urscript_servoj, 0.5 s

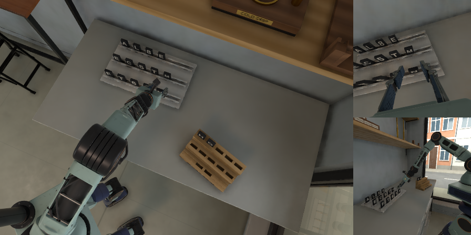R joints -16 50 20 105 26 -14 -41, 579 366 111, 50 40 -77, 61 -79 -1, 54. Torso joints 412. Base. Camera 408 -64 1147, 16 24 -96, 86 -51 1
servoj([-0.2855, 0.8765, 0.3468, 1.8271, 0.4513, -0.2455, -0.7146])
rq_move(156)
set_torso([0.412])
set_base([0.000, 0.000, 0.0000])

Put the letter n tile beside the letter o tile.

servoj([-0.2809, 0.8906, 0.3554, 1.8232, 0.4473, -0.2568, -0.7184])
